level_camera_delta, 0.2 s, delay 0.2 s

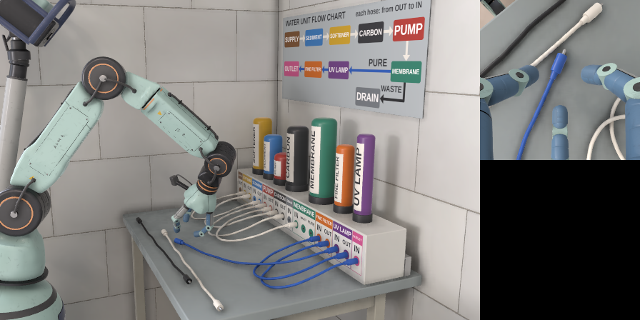R -153 461 1331, -40 85 35, 72 6 69, 49, tips 0 -32 147, 28 16 147, -29 17 147. Base. Camera 523, 0 20 98, 100 0 0

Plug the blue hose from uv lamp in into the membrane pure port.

R484527519500500500483t500509500i491495500m508496500 B500500500
